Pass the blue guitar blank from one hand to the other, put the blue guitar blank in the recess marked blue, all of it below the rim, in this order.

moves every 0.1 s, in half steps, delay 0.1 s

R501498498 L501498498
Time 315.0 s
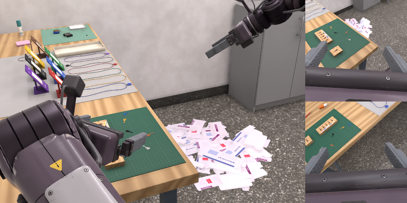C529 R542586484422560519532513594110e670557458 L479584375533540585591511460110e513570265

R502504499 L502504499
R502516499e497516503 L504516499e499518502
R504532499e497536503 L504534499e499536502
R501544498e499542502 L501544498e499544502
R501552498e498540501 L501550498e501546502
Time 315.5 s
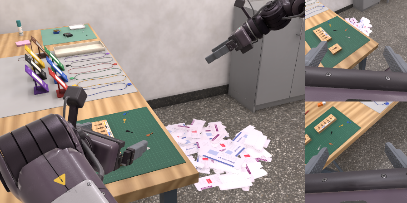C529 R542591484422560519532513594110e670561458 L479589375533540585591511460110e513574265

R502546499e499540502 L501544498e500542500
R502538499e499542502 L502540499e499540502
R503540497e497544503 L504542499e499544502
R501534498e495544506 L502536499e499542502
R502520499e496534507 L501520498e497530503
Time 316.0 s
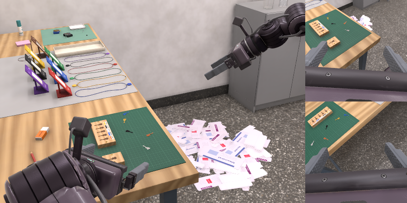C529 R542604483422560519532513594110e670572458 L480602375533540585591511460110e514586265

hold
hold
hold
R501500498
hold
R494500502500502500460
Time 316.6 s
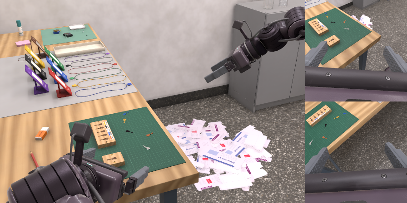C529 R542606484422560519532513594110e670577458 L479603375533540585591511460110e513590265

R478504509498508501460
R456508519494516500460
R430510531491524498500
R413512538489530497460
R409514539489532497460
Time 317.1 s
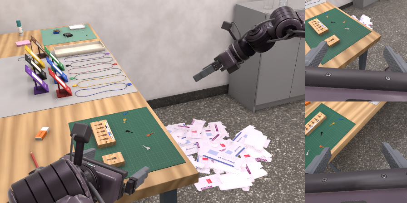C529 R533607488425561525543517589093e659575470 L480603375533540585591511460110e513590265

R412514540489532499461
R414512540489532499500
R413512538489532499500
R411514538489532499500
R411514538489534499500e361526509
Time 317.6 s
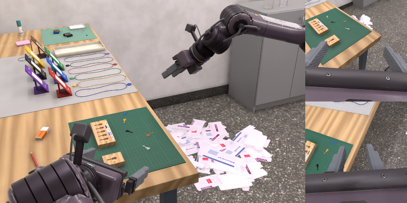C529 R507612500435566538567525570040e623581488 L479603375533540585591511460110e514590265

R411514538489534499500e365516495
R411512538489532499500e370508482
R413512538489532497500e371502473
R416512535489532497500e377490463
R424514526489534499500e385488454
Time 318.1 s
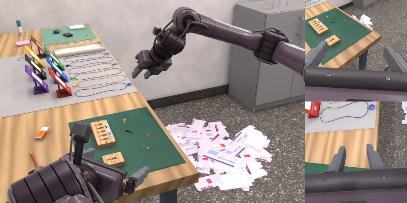C529 R482617510450573547585530543040e588585486 L479603375533540585591511460110e514590265

R440514515489534499484
R462514505487532498500
R480510495483532499500
R493508490480530497500
R499510484478528496500
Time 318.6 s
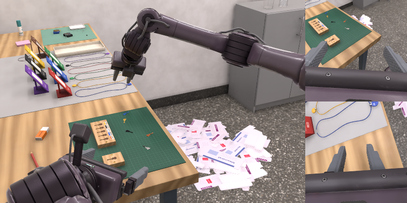C529 R467621514468581549594531511040e563581473 L479604375533540585591511460110e514590264

R504510478478526496500
R509512474477526494500
R515510473476528497500
R518510470479528498500e462464440
R522514467478526496500e482480468
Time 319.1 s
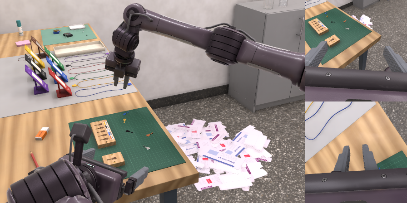C529 R467625509482590538595527483024e549572458 L479604375533540585591511460110e514590264

R524516462477524494500e497500497
R527518463477526494500e507514510
R524514468478528496500e506518513
R522514469476528497500e504522513
R518514470478526496500e505522511
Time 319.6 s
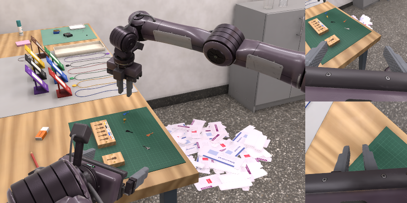C529 R472629499494598520586515452024e548572457 L479604375533540585591511460110e514590264

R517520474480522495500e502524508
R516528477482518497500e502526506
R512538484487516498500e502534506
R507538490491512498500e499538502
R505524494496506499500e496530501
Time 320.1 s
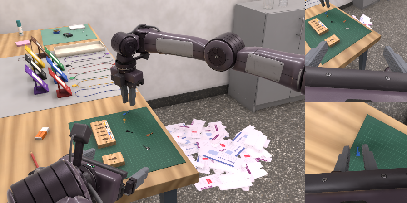C529 R475636493500600502575502434024e549578459 L479604375533540585591511460110e514590265

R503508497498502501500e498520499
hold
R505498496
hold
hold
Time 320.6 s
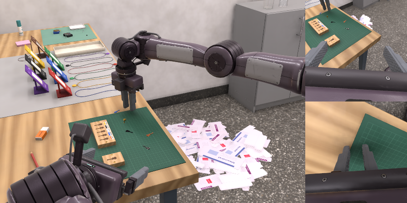C529 R475640493500600500573500432024e549582459 L479603375533540585591511460110e514590264

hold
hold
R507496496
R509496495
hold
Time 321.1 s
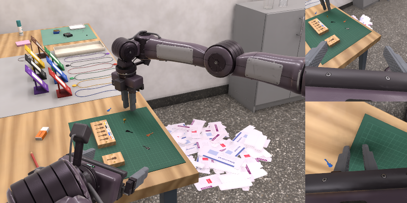C529 R475640493500600500573500432024e549582459 L479604375533540585591511460110e514590264

hold
R502496499506496498500
R496494501512490497500e490522486
R490494501517482493500
R486494502522478489500
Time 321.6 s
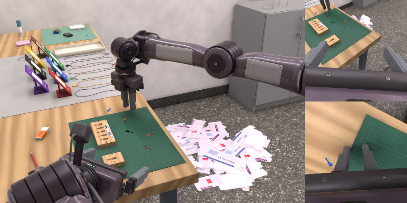C529 R475639493501600504576502435024e548584458 L479603375533540585591511460110e514590264

R482490503526476488500
R480488504528474490500
R480490504526474490500
R483492505526474490500
R483492507526474490500
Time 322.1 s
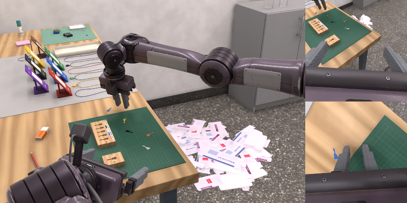C529 R469637494508596526588506453024e544586452 L479604375533540585591511460110e514590264

R481496508526474490500
R478498511526474490500
R476500511526474490500
R477502513526476490500
R479504512524478491500
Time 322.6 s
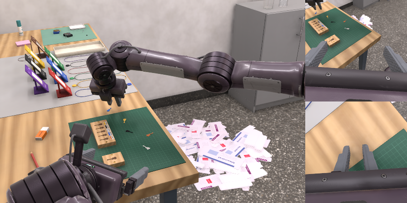C529 R462636497508586551597505477024e542588448 L479604375533540585591511460110e514590264

R484504509519480494500
R492502507515484496500
R499500504
R502500499502498499500
hold
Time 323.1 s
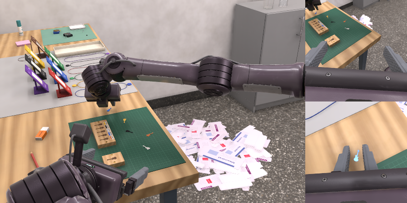C529 R456638500503575567600500496024e541589445 L479603375533540585591511460110e514590264

hold
hold
R508498500
hold
R511498501
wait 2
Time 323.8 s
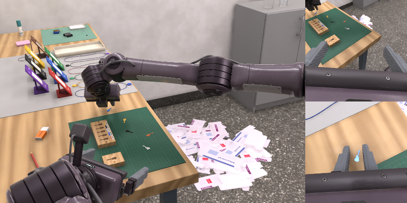C529 R456638500503574567600500496024e541589445 L479604375533540585591511460110e514590264

hold
R506506498502498499497
R504514501
R504514501
R506508500e499512498
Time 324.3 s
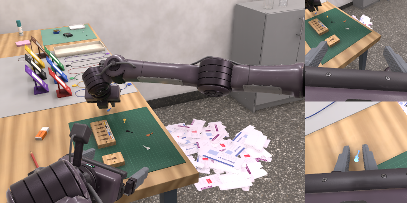C529 R456640501503574567600499496024e541590445 L479604375533540585591511460110e514590264

R508506498e503518503
R508506500501500502497e504512499
R506502498e498502494
Re498502492
hold
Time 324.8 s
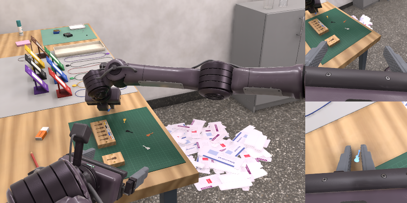C529 R456641501502574568600500496017e542593446 L479603375533540585591511460110e514590264

R508502498498500501497
hold
R506502498500500500497
hold
R504502499498500501497
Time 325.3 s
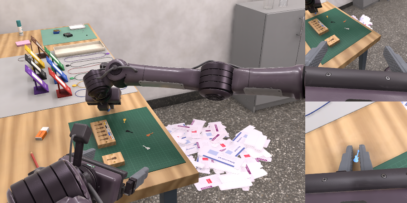C529 R456641501503574568600500496012e542593446 L479603375533540585591511460110e514590265

hold
R506502500500500500497
hold
R508502500
hold
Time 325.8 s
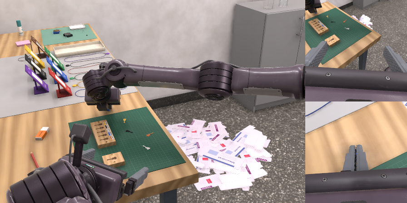C529 R456641501503574568600500496001e541593445 L479603375533540585591511460110e514590265

hold
R512486497498498501500 L504504515498494501460
R513474496498494501500 L507510531496490499460
R515474496500482500500 L511514545495486497460
R520488490500470500500 L510514549493482498460
R524494489500464500500 L509516552493482498460
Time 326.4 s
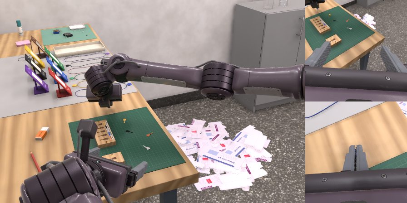C529 R457637500498574567600500503001e545596451 L480606381528542586593509466090e513592266

R524496489498462499500 L509516552493482498460
R523498487498462499500 L508516550493482498460
R523498485500462500500 L510516549493482498471
R522498483500462500500 L510518547493482498500
R524498483499462498500 L510518547494482500500
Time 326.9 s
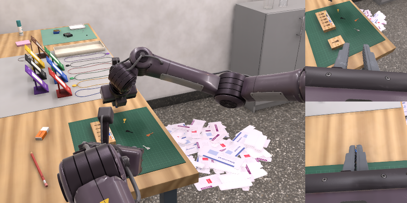C529 R462636498477574563594500534001e558609462 L482610394515547587598505480025e510596272

R524498481499462498500 L510516549494482500500
R524498481498464501500 L510516549493482498500
R527500478498464501500 L508516548493482498500
R530500475499462498500 L508518548493482498500
R535500469499462498500 L508516548493482498500
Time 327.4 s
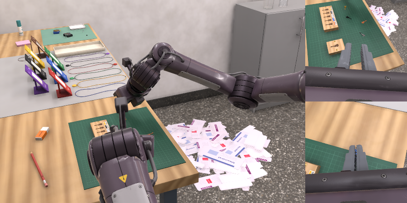C529 R469636492454574550574500567001e571615470 L484616409501553585600502498018e507598281

R538500466500462500500 L509516545493482498500
R538500466500462500500 L509516545493482498500
R537502464498464501500 L509516545494482500500
R536502465498466501500 L508516541494484500500
R531502470500470500500e548486521 L508512535493486498500
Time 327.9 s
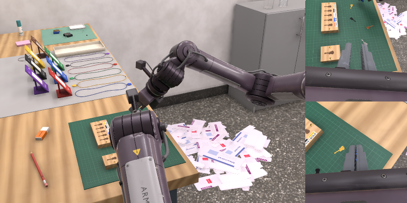C529 R478637485441574533548499587001e587617477 L486620421489558580599500513018e503598295

R523504479500478500500e536484517 L504506522
R514510485500488500500e521494506 L503502510500496500500
R505514490500494500500
R503516495500498500511
R502508499
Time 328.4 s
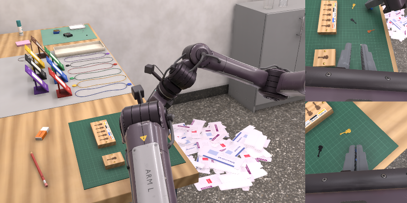C529 R484639479436574520530500596001e597615480 L487623428483562577598500522018e502598302

hold
hold
R501498498499500498511
R499490498499500496500
R497482497498500494500e473486501
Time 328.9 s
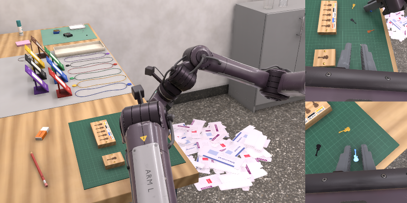C529 R484641479436574520529500596019e597615480 L487623428483561577598500522018e502598302

R497484497494500485500e453468503
R499490496490498474500e435442506
R497492497492498471500e439416512
R499492498494500473500e454400513
R502494499492502473500e458396506
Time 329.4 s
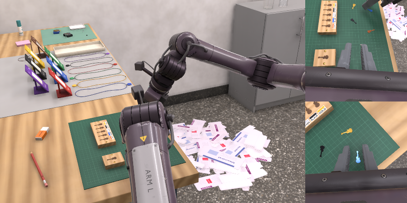C529 R483638479447584515528501596023e586603482 L487623428483561577598500522018e502598302

R502494499492500471500e455398494
R502494499492500471500e444402481 Le500500500
R502496499491500469500e434412465
R500500500491500467500e429416450
R500504500491500469500e421432437
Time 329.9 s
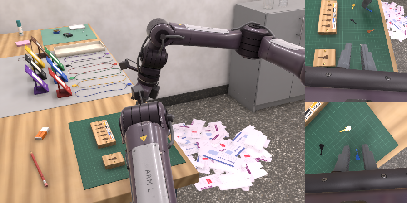C529 R483638479475596507529501596023e573576480 L487623428483561577598500522018e502598302

R501506502494500471500e422450427
R502508499495500476500
R502502499497500484500
R504502499498500492500e466492462
R501500498499500498500e481494476
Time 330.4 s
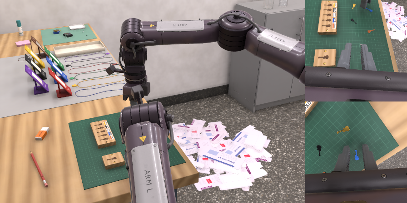C529 R482639480498600500529500596023e556564464 L487623428483561577598500522018e502598302

R505500496
hold
hold
hold
hold
hold
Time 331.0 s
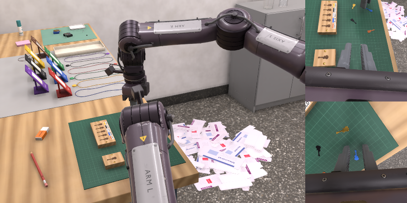C529 R482639480499600500529500596023e555563462 L487623428483561577598500522018e502598302

R501500496 L503496495
R498500494
hold
hold
hold
R508504498500498500496
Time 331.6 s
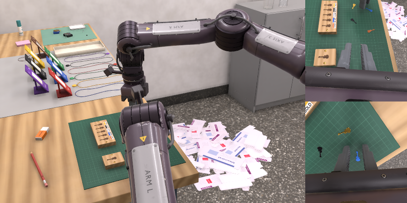C529 R481640479499600500529500596023e554563461 L487623428483561577598500522018e502598302

R510510497
R507510496e491498492
R505508496502498499496
R503504497502498499496
R503504497500500500496
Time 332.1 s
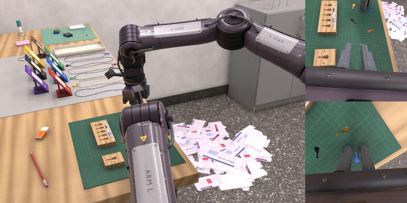C529 R482642479500600500528500596017e555562462 L487623428483561577598500522018e502598302

R503504497500500500496
hold
R504504499500500500497
hold
R504504499500500500497
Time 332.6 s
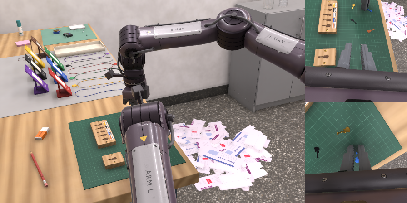C529 R482642479500600500528500596008e555562462 L487623428483561577598500522018e502598302

hold
R504504499500500500497
hold
R503504497
R503504497500500500506
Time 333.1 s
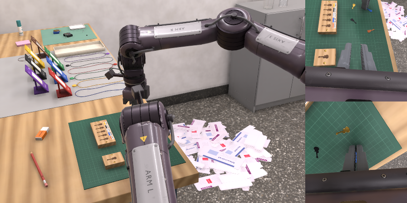C529 R482642479500600500528500596002e555562462 L487623428483561577598500522018e502598302

hold
hold
hold
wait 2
R503498497 L500504508501496504500
R503490497 L501508518504490507500
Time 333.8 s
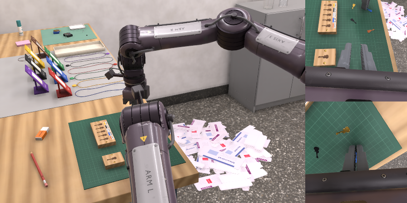C529 R482642479500600500528500596002e555562462 L487623428483561577598500522018e502598302

R503476497 L501514533510482512500
R500464492e490480480 L500520542511478518500
R491466478494502502500e484484473 L501524546512476519500
R481474462488504503500e479494471 L499522546514474519500
R474482453487504504500e481498472 L496522545514474519500
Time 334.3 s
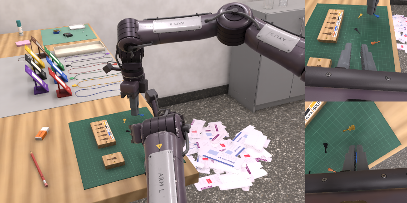C529 R480636476499600497529504596002e554559460 L486628439460551577591510540018e504603308

R471486452487504506500 L493518542514474519500
R475488455487504506500 L494512535513478517500
R478490459489504505500 L490506530510482514500
R481492464491504505500 L480502531
R485494469493504504500e490502486 L475498534
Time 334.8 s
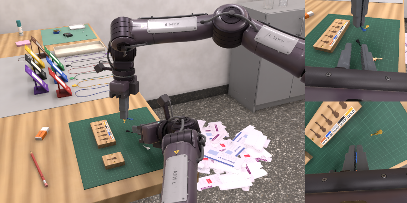C529 R472633465494599485532516594002e551558455 L484632450439536571579517559018e505605321

R491494476494502502500e492498486 L472492533501500502500
R496494485496500501500 L472488527
R499496490 L481490514
L493494504
hold
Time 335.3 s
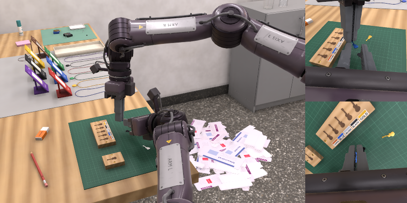C529 R469632461492598482533520592002e550558453 L477631458439535571579518559018e507603328

hold
hold
L498498501500498500497
L495498504
L495496506501498498500
L495496506
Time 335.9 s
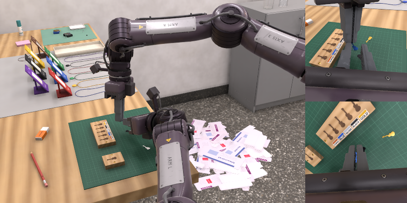C529 R470632461492598482533520592002e550558453 L476631458438535570578518560018e507603330

hold
hold
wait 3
L501496498
hold
hold
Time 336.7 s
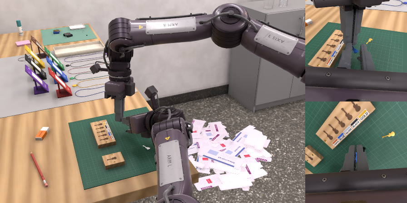C529 R470632461492598482533520592002e550558453 L475630459438535570578517560015e508603331

hold
L499498498
L500498500
hold
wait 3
L503498495
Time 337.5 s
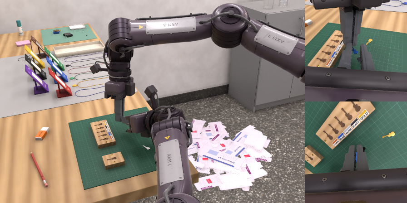C529 R470632461492598482533520592002e550558453 L475630460438535570578517560015e508603331

hold
hold
hold
L501498498500500500497
hold
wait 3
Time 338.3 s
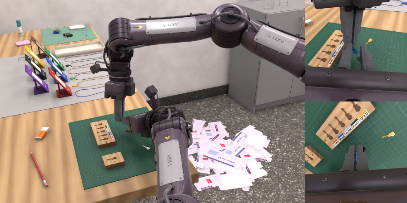C529 R470632461492598482533520592002e550558453 L475630460438536570578517560013e508603331

L501498498500500500497
hold
L501498498501500502497
hold
hold
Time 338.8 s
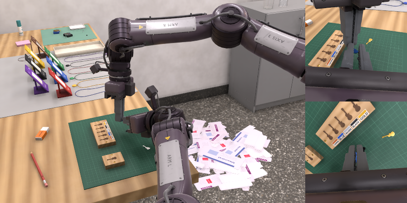C529 R470632461492598482533520592002e550558453 L475630460438535570578517560009e508603331

hold
hold
R503498495500502500511
hold
hold
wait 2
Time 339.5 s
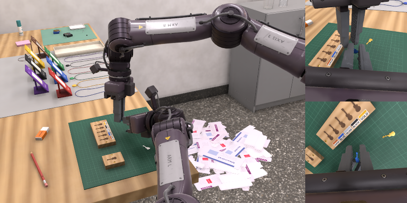C529 R469632461492598482533520592013e549558453 L475630460438535570578517560009e508603331

hold
R497496503500500500511 L503498495
R483488513 L504500493501498498500
R475484520506496507500 L499500490503492497500
R478486525516490518500 L490498488505486494500
R487492535522486525500 L487498491507478494500
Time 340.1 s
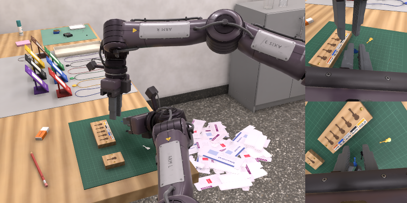C529 R466630463492598482533520592024e545560447 L476631459437535570577516561009e508604330

R489490541524486526500 L481498493508472491500
R487492535524486524500 L476498490509470489500
R485492527521488523500 L471498486509468489500
R487492520516490518500 L473498485510468491500
R494494514510494512500 L475498486510468491500
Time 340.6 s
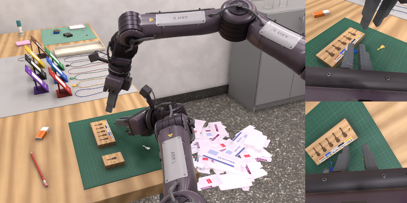C529 R461628474470595501516504599024e557556462 L469630456424537554559504581009e511606336

R499496504504498507500 L476496488510468491500
L476498488509468489500
L478498488509468489500
R501498498 L480500487508470491500
L484502488508472491500
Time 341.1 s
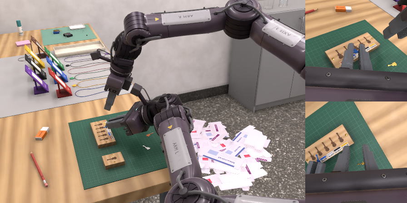C529 R460627476464593504514501599024e560556465 L462630454415541532532492594009e517607345

L489500491507478494500
L493506492505484496500
L494514493
R503498497 L494518495
L497510497
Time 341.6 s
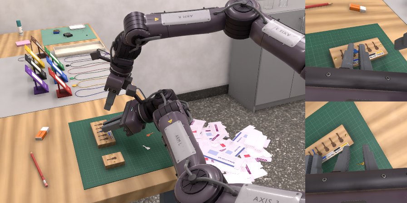C529 R460627476464593504514501599024e560556464 L458633452412544519514486598009e521606352

L501504498
hold
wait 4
R501498498
hold
hold
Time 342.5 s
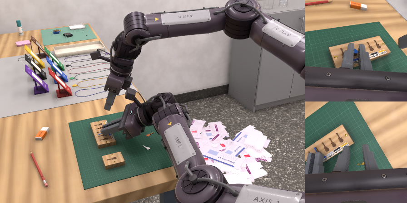C529 R459627476464593504514501599024e560556464 L458635452412544519514486598009e521607352

L501500496501500498500
L501502496
L501504498499500498500
L501504498
hold
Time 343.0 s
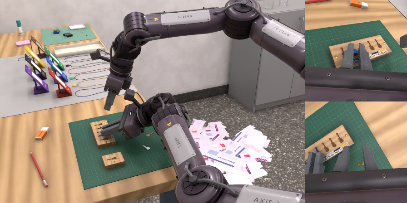C529 R459628476464593504514501599024e560556464 L458636452413546519514486598009e521607352

hold
R503496497502500499500
hold
R501498498
hold
